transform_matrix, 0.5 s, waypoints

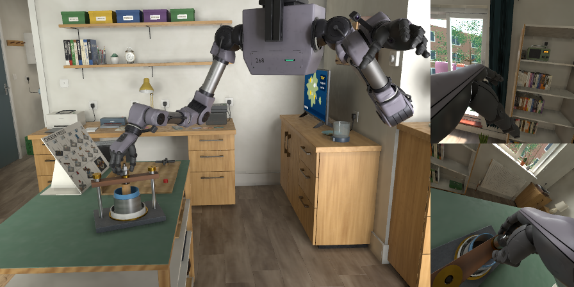R 504 -425 193, -2 -1 -100, 99 -16 -1, 36, tips 15 21 124, 23 72 125, 5 72 125, -11 40 66, -27 38 59. L 566 429 598, 79 -15 -59, -46 -78 -42, 96, tips 15 12 123, 26 -105 124, 5 -106 125, -16 -106 122, -40 -102 103. Base. Camera 1455 510 607, -84 -48 -24, -49 87 -2
right matrix: 0.161 0.987 -0.016 0.504 0.987 -0.162 -0.015 -0.425 -0.017 -0.014 -1.000 0.193; gripper: 0.036; thumb: 0.015 0.021 0.124; index: 0.023 0.072 0.125; middle: 0.005 0.072 0.125; ring: -0.011 0.040 0.066; little: -0.027 0.038 0.059
left matrix: 0.397 -0.462 0.793 0.566 -0.606 -0.781 -0.152 0.429 0.690 -0.420 -0.590 0.598; gripper: 0.096; thumb: 0.015 0.012 0.123; index: 0.026 -0.105 0.124; middle: 0.005 -0.106 0.125; ring: -0.016 -0.106 0.122; little: -0.040 -0.102 0.103
base: 0.000 0.000 0.000

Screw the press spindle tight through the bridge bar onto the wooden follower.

right matrix: -0.817 0.577 -0.004 0.503 0.577 0.817 -0.003 -0.427 0.001 -0.004 -1.000 0.194; gripper: 0.031; thumb: 0.015 0.024 0.124; index: 0.023 0.068 0.125; middle: 0.005 0.069 0.125; ring: -0.012 0.040 0.065
left matrix: 0.397 -0.460 0.794 0.566 -0.606 -0.782 -0.150 0.430 0.690 -0.421 -0.589 0.598
